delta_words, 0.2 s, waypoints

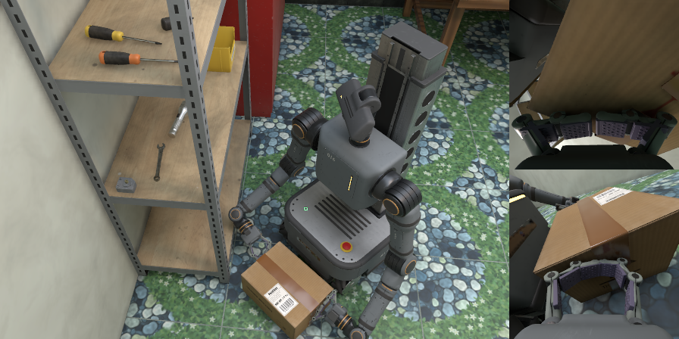R 16 1698 892, 57 27 -78, -81 36 -47, 44. L 185 1690 733, -72 -4 70, -58 59 -56, 84. Camera 1812, -2 78 63, 100 2 0

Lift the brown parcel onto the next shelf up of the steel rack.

R right 4 down 7 away 1 ccw 1 tipleft 1 close 14 L down 5 away 5 tipnear 1 tipleft 1 close 11
